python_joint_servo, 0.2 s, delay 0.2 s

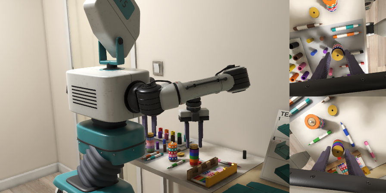R joints 101 33 -109 110 -85 75 -157, 414 -121 102, 0 0 -100, 78 -62 0, 46. L joints 78 42 -82 115 -98 94 160, 399 156 103, 0 0 -100, -100 3 0, 46. Torso joints 318. Base. Camera -676 -1018 618, 65 73 -20, 74 -67 -4
right.servo_j([1.766, 0.579, -1.905, 1.914, -1.490, 1.304, -2.742])
right.gripper.move(0.046)
left.servo_j([1.368, 0.736, -1.435, 2.010, -1.708, 1.636, 2.801])
left.gripper.move(0.046)
torso.move(0.318)
base.move(0.000, 0.000, 0.000)

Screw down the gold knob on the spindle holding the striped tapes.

right.servo_j([1.766, 0.579, -1.905, 1.914, -1.490, 1.305, -2.741])
right.gripper.move(0.025)
left.servo_j([1.368, 0.735, -1.435, 2.009, -1.708, 1.637, 2.804])
left.gripper.move(0.024)
